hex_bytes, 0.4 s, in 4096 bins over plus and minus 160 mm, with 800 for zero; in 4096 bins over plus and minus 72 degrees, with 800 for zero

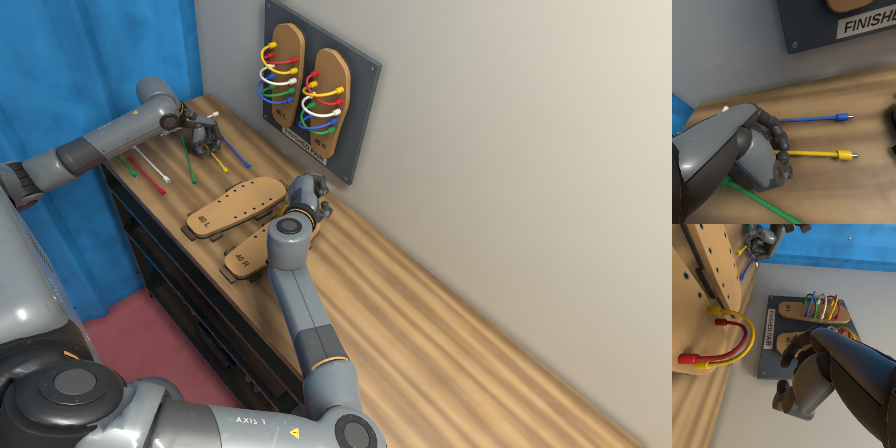R 72 643 628, 66 50 55, -47 -30 83, 8, tips 17 29 108, 25 64 109, 6 44 75, -13 40 67. L -230 774 879, 24 94 -25, -42 -13 -90, 0, tips 17 -37 108, 24 -50 109, 6 -46 62, -14 -43 56. Base. Camera 779, 12 75 65, 99 -15 0

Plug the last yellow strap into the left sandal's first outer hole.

800800800800800800E938008008008008008008008008008008008007F17FB816800800800FFF7FF80980E8007F480E800800800800800800800800800
